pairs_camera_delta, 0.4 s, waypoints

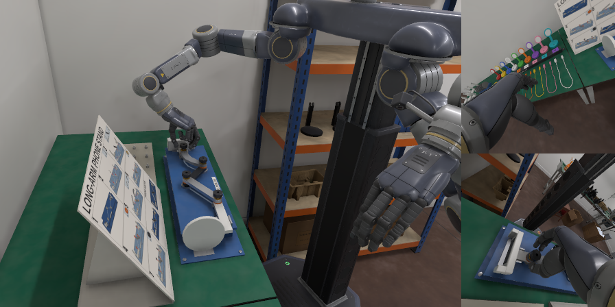R -162 -33 1140, -6 88 46, 100 3 8, 34, tips 15 22 125, 24 71 126, 6 71 125, -10 40 66, -22 39 59. L 248 113 536, -6 88 47, 86 -19 47, 96, tips 15 12 123, 21 -106 124, 4 -106 125, -13 -107 122, -28 -104 102. Base. Camera 613, 6 -88 -47

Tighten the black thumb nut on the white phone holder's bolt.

R: position x=+0 y=-1 z=+0 rotation rx=+3.0 ry=-39.7 rz=-20.8 grip=-11 thumb thumb_x=+0 thumb_y=+6 thumb_z=+0 index index_x=+0 index_y=-6 index_z=+0 middle middle_x=+0 middle_y=-5 middle_z=+0 ring ring_x=+0 ring_y=+0 ring_z=-1 little little_x=+1 little_y=+0 little_z=+1 | L: position x=+0 y=-1 z=+0 | base forward=+0 left=+0 turn_left=+0.0
